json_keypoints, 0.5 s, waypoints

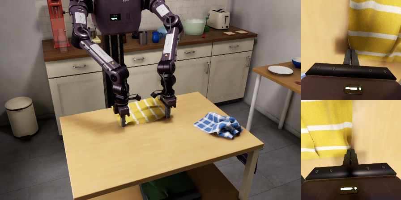R 557 -137 834, 1 0 -100, 100 -3 1, 2. L 567 119 834, 2 0 -100, -100 4 -2, 2. Base. Camera 1693 -447 1597, -82 34 -47, 38 93 0
{"right": {"points": [556.1, -137.5, 953.7, 546.7, -136.8, 833.6, 568.2, -137.5, 833.9]}, "left": {"points": [564.4, 118.7, 953.7, 555.5, 119.1, 833.6, 577.8, 118.3, 834.0]}, "base": [0.0, 0.0, 0.000]}

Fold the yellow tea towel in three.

{"right": {"points": [549.8, -138.2, 956.8, 542.4, -137.5, 836.5, 563.4, -138.2, 837.1]}, "left": {"points": [556.7, 120.2, 957.8, 549.9, 119.7, 837.5, 571.9, 118.7, 838.3]}, "base": [-0.1, 0.3, 0.000]}
